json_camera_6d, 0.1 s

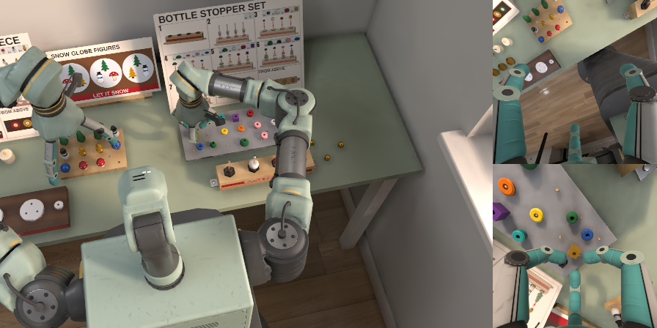R -148 -97 1486, -2 48 88, -87 42 -25, 28, tips 0 -22 132, 19 11 133, -19 11 132. L -362 -37 1074, -3 47 88, 98 -18 13, 142, tips 0 82 147, 71 -41 147, -71 -41 147. Base. Camera 1315, 3 -47 -88
{"right": {"position": [-0.148, -0.097, 1.486], "rotation": [0.493, 0.771, -0.404, -0.870, 0.423, -0.254], "gripper": 0.028, "thumb": [0.000, -0.022, 0.132], "index": [0.019, 0.011, 0.133], "middle": [-0.019, 0.011, 0.132]}, "left": {"position": [-0.362, -0.037, 1.074], "rotation": [-0.218, -0.863, 0.456, 0.975, -0.178, 0.129], "gripper": 0.142, "thumb": [0.000, 0.082, 0.147], "index": [0.071, -0.041, 0.147], "middle": [-0.071, -0.041, 0.147]}, "base": [0.000, 0.000, 0.000]}

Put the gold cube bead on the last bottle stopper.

{"right": {"position": [-0.149, -0.095, 1.489], "rotation": [0.493, 0.772, -0.401, -0.870, 0.423, -0.254], "gripper": 0.028, "thumb": [0.000, -0.022, 0.132], "index": [0.019, 0.011, 0.133], "middle": [-0.019, 0.011, 0.132]}, "left": {"position": [-0.362, -0.037, 1.074], "rotation": [-0.218, -0.863, 0.456, 0.975, -0.178, 0.130], "gripper": 0.142, "thumb": [0.000, 0.082, 0.147], "index": [0.071, -0.041, 0.147], "middle": [-0.071, -0.041, 0.147]}, "base": [0.000, 0.000, 0.000]}
